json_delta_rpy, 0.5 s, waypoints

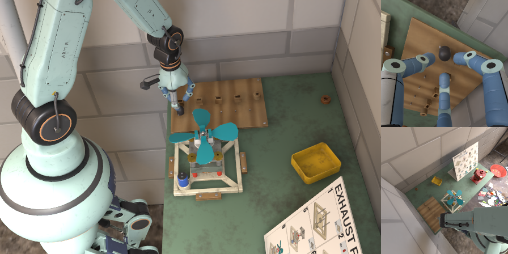R 312 150 60, 1 0 -100, 30 95 0, 33, tips 0 -24 147, 21 12 147, -21 12 147. Base. Camera 215 -779 1035, 8 64 -77, 96 -25 -10

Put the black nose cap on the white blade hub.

{"arm": {"position": {"x": 1.4, "y": 2.1, "z": -32.5}, "thumb": {"thumb_x": 0.0, "thumb_y": 0.3, "thumb_z": 0.3}, "index": {"index_x": 0.2, "index_y": -0.1, "index_z": -0.2}, "middle": {"middle_x": 0.4, "middle_y": -0.4, "middle_z": 0.0}}, "base": {"forward": 0.0, "left": 0.1, "turn_left": 0.0}}
